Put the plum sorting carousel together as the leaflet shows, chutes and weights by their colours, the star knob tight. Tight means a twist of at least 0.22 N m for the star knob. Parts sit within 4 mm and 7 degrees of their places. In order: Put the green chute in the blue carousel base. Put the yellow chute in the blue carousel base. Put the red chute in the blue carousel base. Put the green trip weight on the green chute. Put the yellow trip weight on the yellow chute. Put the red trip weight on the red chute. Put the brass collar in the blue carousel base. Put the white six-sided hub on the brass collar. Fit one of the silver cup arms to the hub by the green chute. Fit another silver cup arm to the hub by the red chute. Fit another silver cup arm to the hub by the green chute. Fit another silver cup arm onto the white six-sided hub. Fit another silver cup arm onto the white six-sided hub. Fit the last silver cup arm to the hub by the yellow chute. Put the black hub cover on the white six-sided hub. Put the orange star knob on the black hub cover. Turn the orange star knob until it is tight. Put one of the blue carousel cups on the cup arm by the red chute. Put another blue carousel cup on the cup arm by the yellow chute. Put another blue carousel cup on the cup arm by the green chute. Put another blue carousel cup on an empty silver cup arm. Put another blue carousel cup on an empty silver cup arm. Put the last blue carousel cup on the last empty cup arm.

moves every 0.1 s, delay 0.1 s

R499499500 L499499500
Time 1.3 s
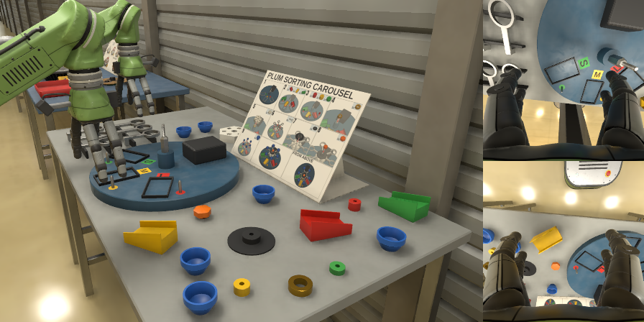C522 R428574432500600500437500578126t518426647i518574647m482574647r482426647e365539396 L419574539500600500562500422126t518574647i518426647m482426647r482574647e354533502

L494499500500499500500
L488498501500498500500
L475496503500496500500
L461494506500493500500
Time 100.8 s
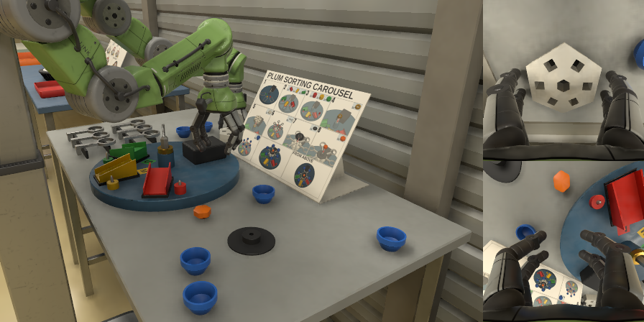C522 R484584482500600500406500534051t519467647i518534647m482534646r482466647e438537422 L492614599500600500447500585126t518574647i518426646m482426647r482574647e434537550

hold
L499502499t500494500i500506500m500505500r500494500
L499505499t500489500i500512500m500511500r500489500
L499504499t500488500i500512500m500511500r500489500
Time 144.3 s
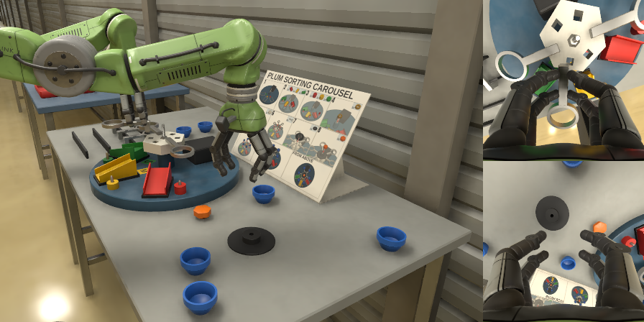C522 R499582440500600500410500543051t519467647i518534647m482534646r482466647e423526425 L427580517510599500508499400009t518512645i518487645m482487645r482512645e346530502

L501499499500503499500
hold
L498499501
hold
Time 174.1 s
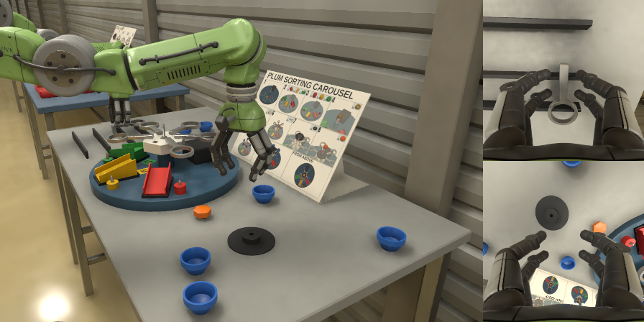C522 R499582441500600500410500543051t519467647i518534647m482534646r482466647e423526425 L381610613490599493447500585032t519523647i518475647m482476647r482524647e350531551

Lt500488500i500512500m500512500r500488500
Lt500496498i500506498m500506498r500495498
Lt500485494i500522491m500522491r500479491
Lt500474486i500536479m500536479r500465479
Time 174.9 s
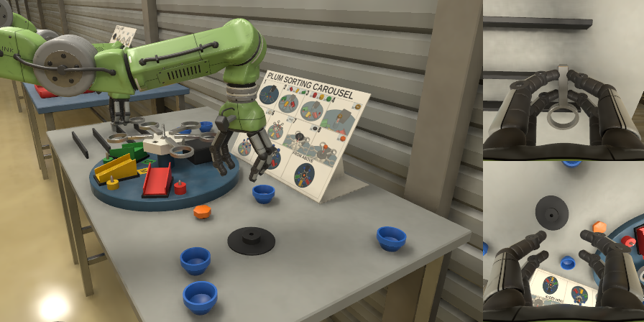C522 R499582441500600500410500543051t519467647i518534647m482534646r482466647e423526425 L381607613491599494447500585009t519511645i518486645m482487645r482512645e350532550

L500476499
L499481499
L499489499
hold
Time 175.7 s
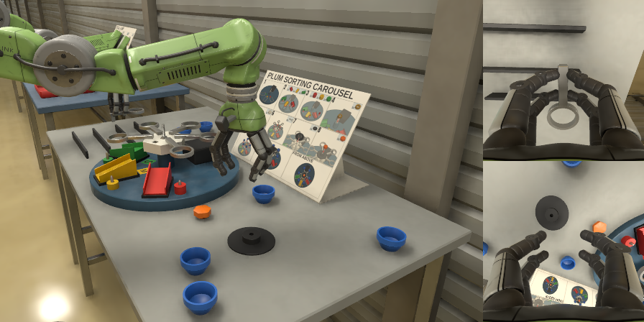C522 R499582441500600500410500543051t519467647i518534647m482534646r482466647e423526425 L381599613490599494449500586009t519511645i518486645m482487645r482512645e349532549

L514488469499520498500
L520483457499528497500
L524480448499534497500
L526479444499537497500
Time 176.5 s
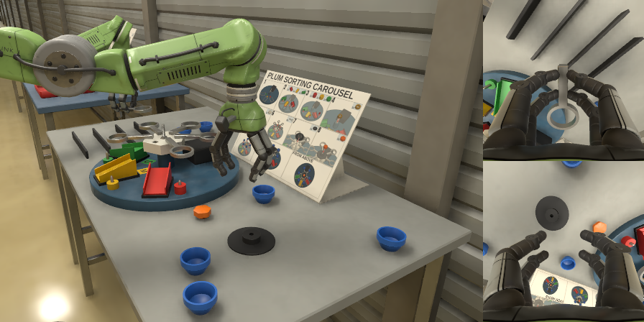C522 R499582441500600500410500543051t519467647i518534647m482534646r482466647e423526425 L401584574496600501537501593009t519511645i518486645m482487645r482512645e348538522

L528485442500539498500
L528488441500540498500
Re501501500 L528490441501540499500e502492479
L528491441501540499500
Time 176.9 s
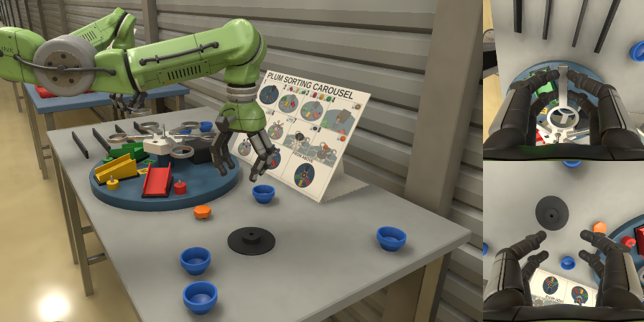C522 R499582441500600500410500543051t519467647i518534647m482534646r482466647e423526425 L413579550499600504581499558009t519511645i518486645m482487645r482512645e348537512

L528493441501541499500
L528497441502541500500
L528498441502541500500
L528499442502540500500
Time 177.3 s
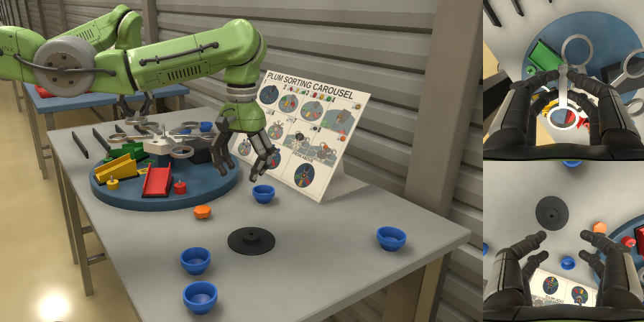C522 R499582440500600500410500543051t519467647i518534647m482534646r482466647e423526425 L425577526501600507600498504009t519511645i518486645m482487645r482512645e351534505

L526501444502538500500
L524503449503534500500
L517505463502525500500
L510506478501516500500
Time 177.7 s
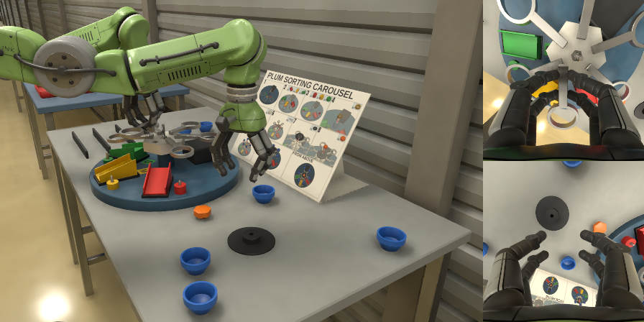C522 R499582440500600500410500543051t519467647i518534647m482534646r482466647e423526425 L435579505504599510590501457009t519511645i518486645m482487645r482512645e357533498

L504504491500508499500
hold
hold
hold
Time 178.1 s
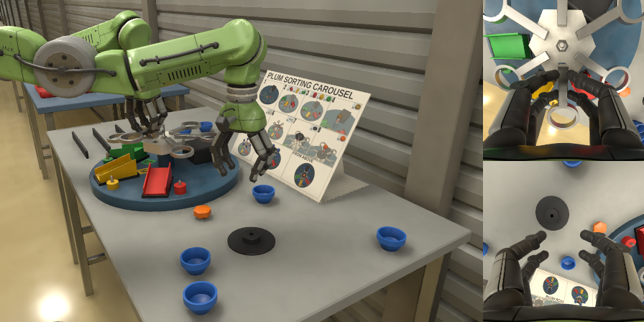C522 R499582441500600500410500543051t519467647i518534647m482534646r482466647e423526425 L437580503505599510587500451009t519511645i518486645m482487645r482512645e357533497

hold
hold
hold
hold
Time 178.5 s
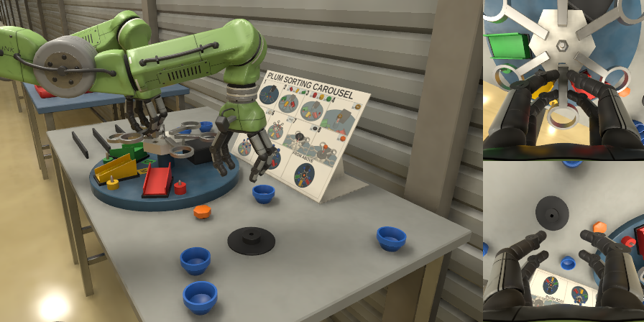C522 R499582440500600500410500543051t519467647i518534647m482534646r482466647e423526425 L437580503506599510587500451009t519511645i518486645m482487645r482512645e357533497

hold
L498499500
hold
L498499501
hold
L498500501
hold
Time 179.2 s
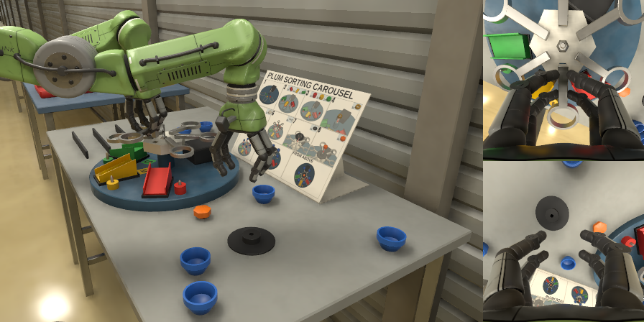C522 R499582440500600500410500543051t519467647i518534647m482534646r482466647e423526425 L436580503506599510587500451009t519511645i518486645m482487645r482512645e357533498

Li500544468
hold
L498502501
L497505501500499500500
L497511501
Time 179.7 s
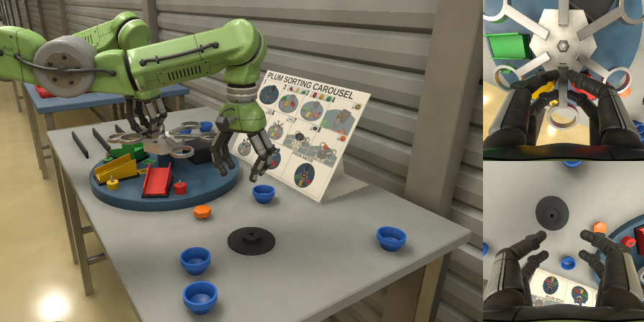C522 R499582440500600500410500543051t519467647i518534647m482534646r482466647e423526425 L436581503505599510588500452009t519511645i518486645m482487645r482512645e357534498

L498516501
L498518501
L498516501
L499509501
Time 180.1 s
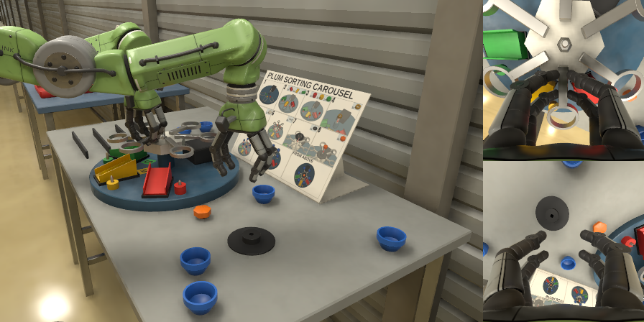C522 R499582440500600500410500543051t519467647i518534647m482534646r482466647e423526425 L436588503505599510588500452009t519511645i518487645m482487645r482512645e356536498

hold
hold
L499501501500498500500
L500501500499497500500
L500501501499497500500
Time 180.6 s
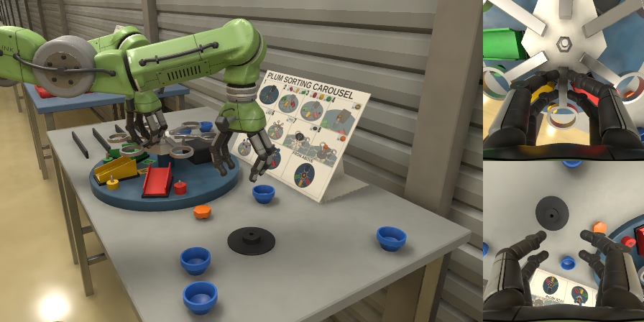C522 R499582440500600500410500543051t519467647i518534647m482534646r482466647e423526425 L436589503505599510588500453009t519511645i518486645m482487645r482512645e356537498

L499501501
hold
hold
Lt500483491i500525487m500525487r500476488
L499500501t500501500i500501500m500501500r500499500
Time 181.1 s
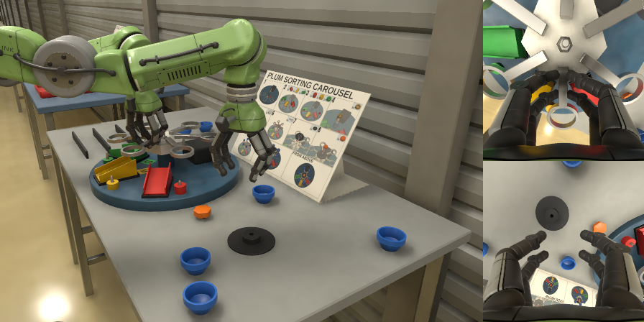C522 R499582440500600500410500543051t519467647i518534647m482534646r482466647e423526425 L436589503505599510589500455009t519511645i518486645m482487645r482512645e356537498

Li500499500m500499500r500501500
Lt500501500i500499500m500499500r500501500
Lt500501500i500499500m500499500r500501500
Lt500502500i500498500m500499500r500502500
Lt500509500i500492500m500493500r500508500
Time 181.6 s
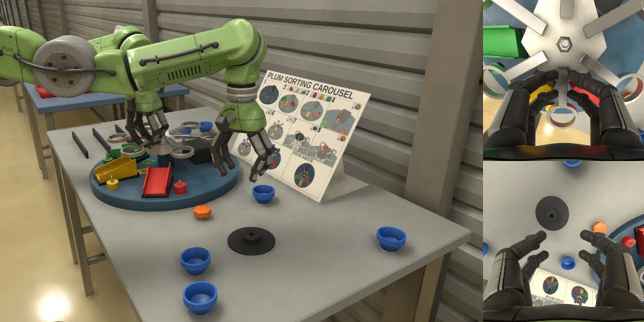C522 R499582440500600500410500543051t519467647i518534647m482534646r482466647e423526425 L436589503505599509589500455014t519514645i518484645m482484646r482515645e356536498

Lt500511501i500490501m500491500r500508501
Lt500512501i500489502m500492500
Lt500509502i500491502m500496501
R499501499500502500500t500495500i500504500m500505501r500496500 L497496501i500492502m500499501
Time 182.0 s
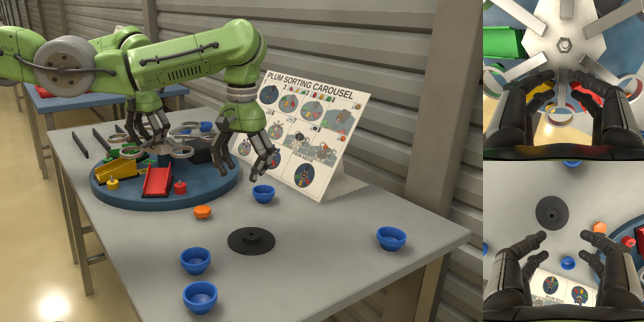C522 R499582440500600500410500543051t519467647i518534647m482534646r482466647e423526425 L437588503505599510589500455032t519525646i518477646m482476646r482522646e356536498

R500507497500506500500t500490500i500509500m500509501r500491500 L496488502t500501501i500499501m500501500r500499500
R502516493500512500500 L492480509t500491498i500513497m500512497r500489497
R505528488500520500500m500505500 L482474522499500500500t500483495i500525492m500521492r500479492
R507537485500527500500 L470477536498500501500t500499500i500501500m500499500r500502500
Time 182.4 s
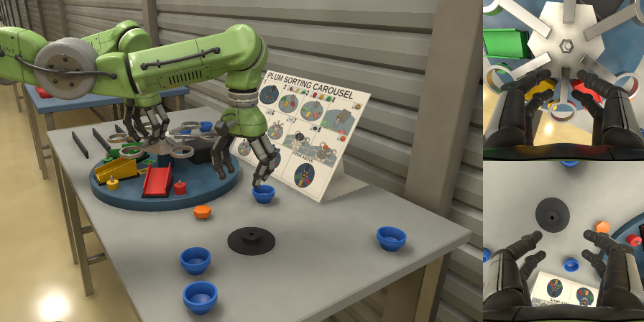C522 R500587438500600500416500554068t519458647i518541647m482541647r482458647e425528424 L434583506505599509589499455028t519523646i518479645m482481645r482517645e354535499

R507540484499529499500 L461487547497500502500t500504502m500491503r500510503
R506535486499526499500 L456496554497500503500
R504525490500519499500 L454502556496500503500r500507502
R502513494500511499500 L455503555497500503500
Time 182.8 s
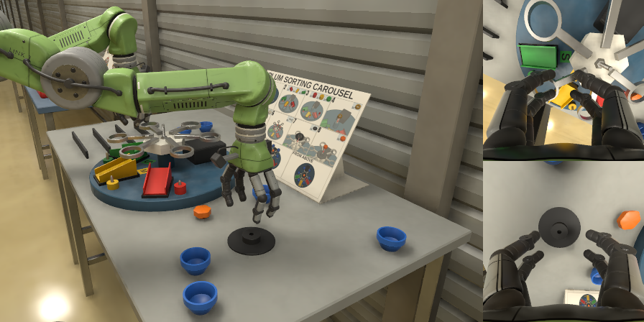C522 R504603432499600500441500581070t519457647i518543647m482543647r482457647e428531422 L419578525504600505589499455030t519524647i518478646m482477647r482522646e342535504

R500505497500505499500 L457504553497500503500
L463503545498500503500
L473502532499500502500
L484501519
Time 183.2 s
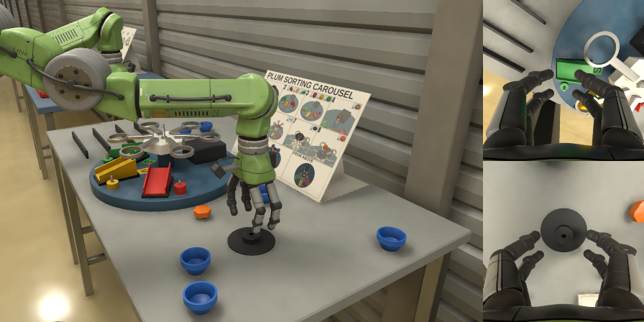C522 R504605431500600500447500585070t519457647i518543647m482543647r482457647e428531421 L403580545501600500589499455031t519524647i518477646m482476647r482523647e336534507

L492501508500500501500
L497500502
hold
hold
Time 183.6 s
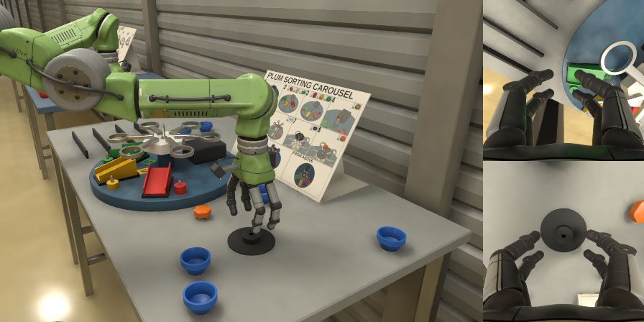C522 R504605431500600500447500585070t519457647i518543647m482543647r482457647e428531421 L400580548500600500589500455031t519524647i518477646m482476647r482523647e336533508

hold
R498499500
R498499501
R498498501
hold
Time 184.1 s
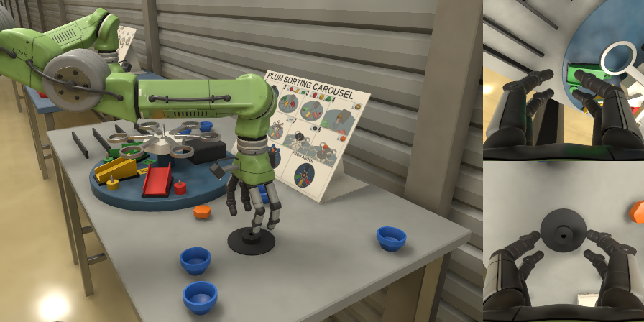C522 R504605431500600500447500585070t519457647i518543647m482543647r482457647e428531422 L400580548500600500589500455031t519524647i518477646m482476647r482523647e336533508

hold
hold
R499507500t499505500i500495500m500495500r500505500
R499516500t499510500i500490500m500490500r500510500
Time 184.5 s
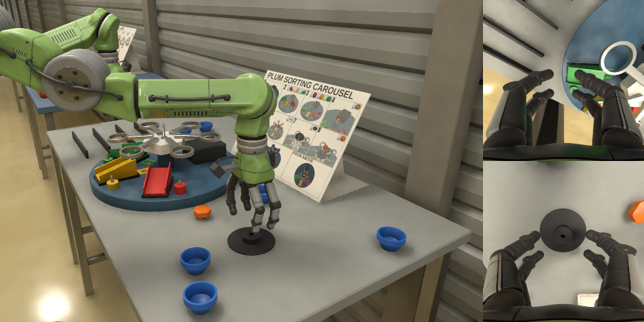C522 R504606431500600500447500585068t519457647i518542647m482542647r482458647e428531422 L400580548500600500589500455031t519524647i518477646m482476647r482523647e336533508

R498522500t500512500i500488500m500488500r500512500
R499523499t500512500i500488500m500488500r500512500
R499517499t500513500i500487500m500487500r500512500
R499509500t500513500i500487500m500487500r500513500
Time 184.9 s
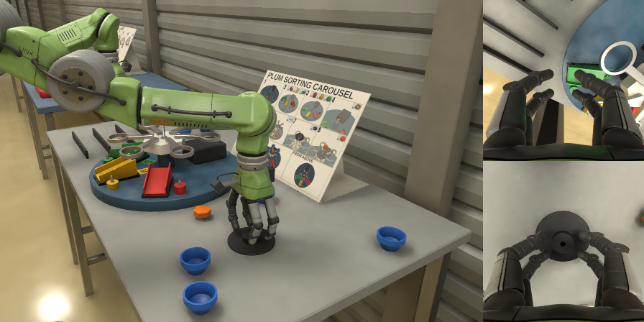C522 R504615431499600500447500585039t518473647i518528647m482528647r482472647e430532422 L400580548500600500589500455031t519524647i518477646m482476647r482523647e336533508

Rt500506499i500494499m500494499r500506499
R498500500t500506498i500492498m500492498r500508498
Rt500510496i500486495m500486495r500514495
R499498500t500508498i500488497m500488497r500512497
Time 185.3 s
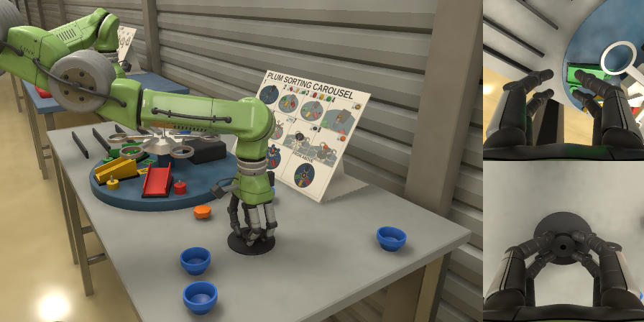C522 R504616431500600500447500585018t518483645i518517645m482517645r482482645e430532422 L400580548500600500589500455031t519524647i518477646m482476647r482523647e336533508

R499494500i500493498m500492498r500507498
R499489500t500505498i500492497m500492497r500509497
R499482500t500507497i500490496m500490496r500511496
R499476500m500489496
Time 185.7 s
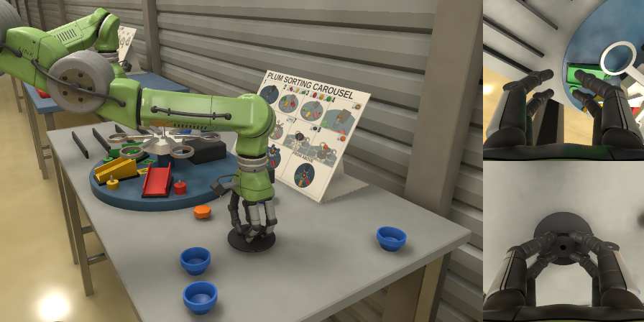C522 R504612431500600500447500585016t519484645i518516645m482516645r482483645e429532422 L400580548500600500589500455031t519524647i518477646m482476647r482523647e336533508

R499476500t500508498i500489496m500489496r500512496
R498481500t500509497i500487495m500487495r500514495
R498489500t500510496i500485494m500485494r500516494
Ri500484494m500484494
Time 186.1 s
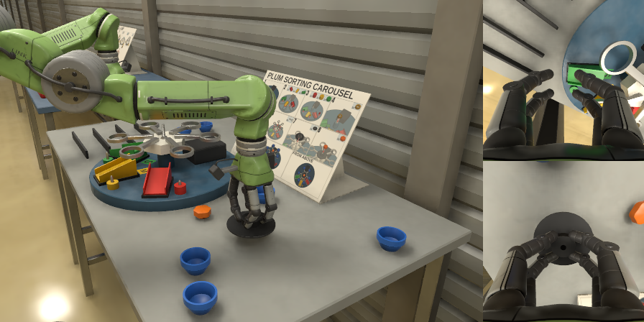C522 R504605431500600500447500585014t519485645i518516645m482515645r482484645e428532421 L400580548500600500589500455031t519524647i518477646m482476647r482523647e336533508

hold
hold
R495495506m500485494r500516493
R490491513
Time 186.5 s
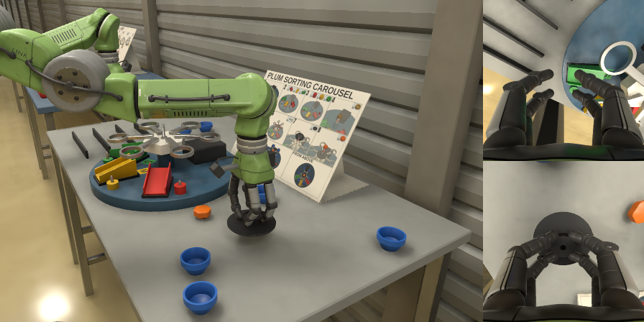C522 R504604432500600500447500585014t519485645i518515645m482515645r482484645e427532422 L400580548500600500589500455031t519524647i518477646m482476647r482523647e336533508

R481484525
R474479535
R468474543
R466472546
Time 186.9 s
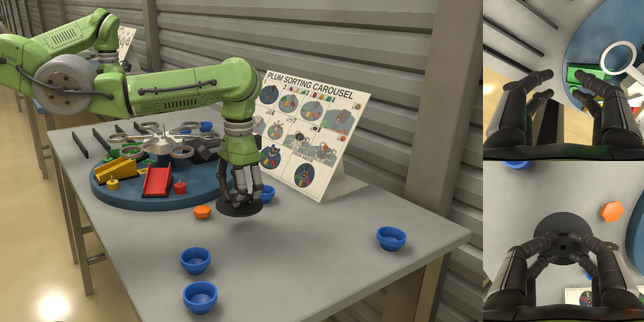C522 R494596445501600500447500585014t519485645i518515645m482515645r482484645e419535426 L400580548500600500589500455031t519524647i518477646m482476647r482523647e336533508

R465472548
R465472548
R466473548
R465474548
